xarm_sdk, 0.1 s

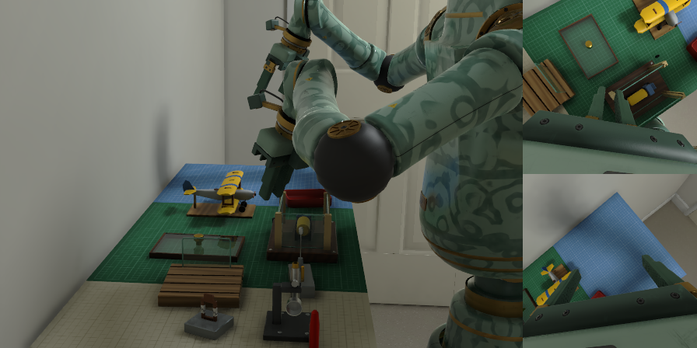R 452 -427 235, 41 -20 -89, -44 -90 -1, 110. L 422 63 125, 30 -29 -91, -70 -71 0, 18. Base. Camera 363 1137 429, 7 -97 -25, -100 -7 1
right.set_servo_cartesian([452.3, -426.6, 234.9, -179.5, -27.1, -26.5])
right.set_gripper_position(850)
left.set_servo_cartesian([421.9, 63.5, 124.8, 180.0, -24.6, -44.7])
left.set_gripper_position(141)
base.move(0.0, 0.0, 0.0)

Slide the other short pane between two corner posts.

right.set_servo_cartesian([452.3, -426.7, 234.9, -179.6, -27.1, -26.5])
left.set_servo_cartesian([442.4, 81.8, 124.8, 180.7, -24.6, -35.5])
